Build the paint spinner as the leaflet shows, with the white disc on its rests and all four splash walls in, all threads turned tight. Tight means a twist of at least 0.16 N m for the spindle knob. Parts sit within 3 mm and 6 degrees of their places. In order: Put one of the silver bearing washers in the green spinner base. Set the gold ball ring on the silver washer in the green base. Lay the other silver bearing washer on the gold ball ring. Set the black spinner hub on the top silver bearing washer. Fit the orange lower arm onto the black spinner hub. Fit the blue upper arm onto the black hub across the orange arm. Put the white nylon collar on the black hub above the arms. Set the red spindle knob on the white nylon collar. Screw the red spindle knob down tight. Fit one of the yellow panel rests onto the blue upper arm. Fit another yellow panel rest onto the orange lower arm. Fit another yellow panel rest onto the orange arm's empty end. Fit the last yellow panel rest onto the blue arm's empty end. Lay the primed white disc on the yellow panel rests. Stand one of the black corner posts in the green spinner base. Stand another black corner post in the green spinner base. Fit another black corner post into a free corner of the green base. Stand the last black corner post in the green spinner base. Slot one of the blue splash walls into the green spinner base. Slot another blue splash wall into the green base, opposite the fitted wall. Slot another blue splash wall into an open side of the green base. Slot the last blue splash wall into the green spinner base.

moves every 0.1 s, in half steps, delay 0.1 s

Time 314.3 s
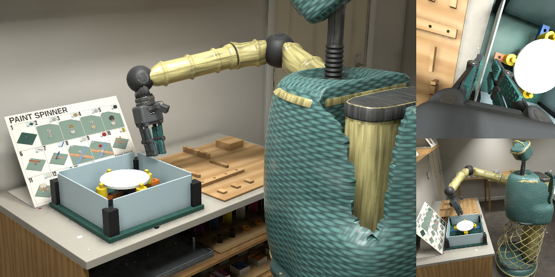C517 R458643699518596481426501433030e560575746

R545396460518500516540
R558402447518500518540
R560420444516500516539
R554442451514500512500
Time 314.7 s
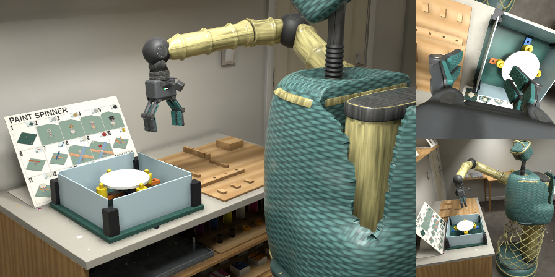C517 R468622690506600493425500433103e571558745

R540474465509500507500
R525498477505500505500
R511508491502500502500e504504503
R504504498
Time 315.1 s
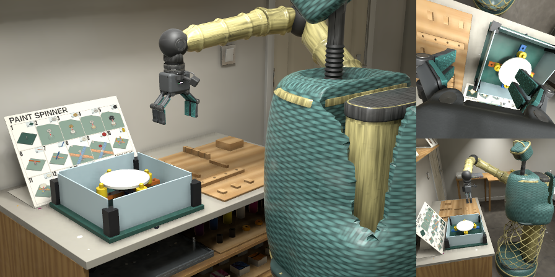C517 R475617683499600500425500433111e579549743

hold
hold
hold
hold
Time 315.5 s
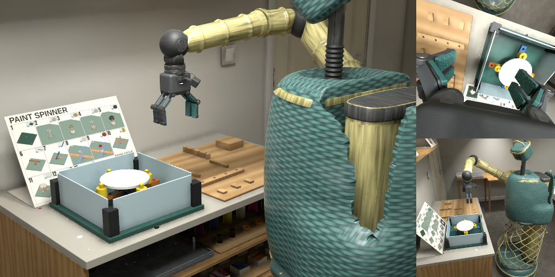C517 R476617683500600500425500433111e579549744

hold
hold
hold
hold
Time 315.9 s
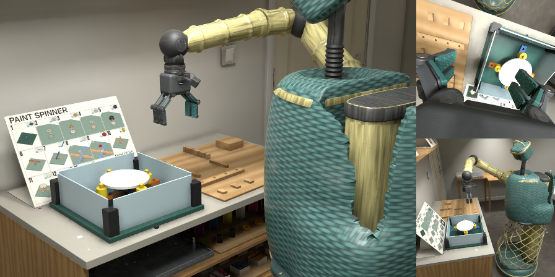C517 R476617683500600500425500433111e579549744

hold
hold
hold
hold
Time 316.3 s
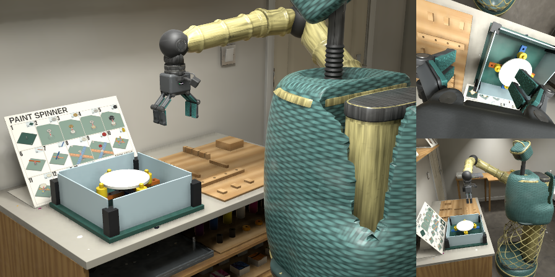C517 R476617683500600500425500433111e579549744

done
